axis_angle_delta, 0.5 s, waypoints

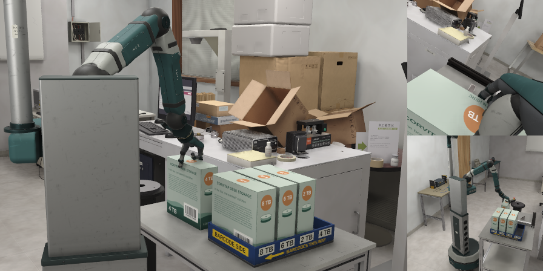R 453 -368 232, 26 11 -96, 39 -92 0, 52, tips 15 1 125, 15 94 126, 6 43 74. Base. Camera -1323 -18 696, 96 -22 -19, -22 -98 1

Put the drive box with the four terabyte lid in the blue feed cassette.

position: 0.0 -0.1 0.0; gripper: 3.4; thumb: 0.2 4.4 -0.7; index: 0.3 -4.2 -0.5; middle: 0.0 0.0 -0.5
base: 0.0 0.0 0.0
